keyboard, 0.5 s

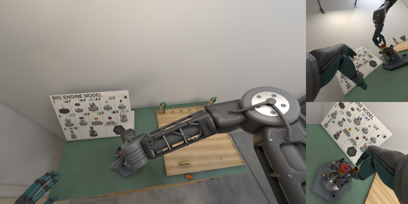R -114 568 186, 0 100 0, -46 0 89, 15, tips 15 26 125, 15 68 126, 6 44 74, -10 40 66. L -390 572 16, 34 64 68, -27 76 -58, 96, tips 15 12 123, 21 -106 124, 4 -106 125, -13 -107 122. Base. Camera 722, 0 78 62, 100 0 0

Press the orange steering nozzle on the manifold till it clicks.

R> f7 x3 thumb 0 3 0 index 0 -3 0
